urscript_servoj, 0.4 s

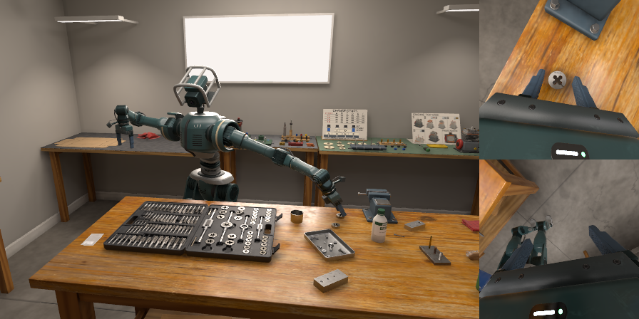R joints 136 88 -111 126 107 -109 41, 301 -368 241, 0 1 -100, 0 -100 -1, 110. L joints -48 61 66 49 -143 77 73, -7 866 34, -36 37 -86, 72 69 0, 54. Torso joints 454. Base. Camera 1488 1392 756, -76 -58 -29, -60 80 -1
servoj([2.3795, 1.5388, -1.9387, 2.2040, 1.8677, -1.9026, 0.7120]) # right
rq_move(0) # right
servoj([-0.8331, 1.0662, 1.1440, 0.8580, -2.4926, 1.3477, 1.2709]) # left
rq_move(129) # left
set_torso([0.454])
set_base([0.000, 0.000, 0.0000])

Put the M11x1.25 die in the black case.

servoj([-0.8087, 1.0645, 1.1051, 0.8354, -2.4893, 1.3202, 1.2760]) # left
set_base([0.000, 0.000, -0.0004])
